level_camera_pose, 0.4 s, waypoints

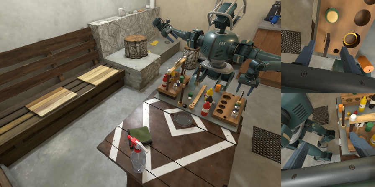R 278 444 1281, 72 57 -40, -49 0 -87, 92. L 690 657 810, 1 100 1, -80 0 61, 56. Base. Camera 784, -2 63 78, 100 3 0
R570611570572557460451500413092 L673664453501600501420500561056 B500500500

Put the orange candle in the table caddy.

L663659471500600500436500576056
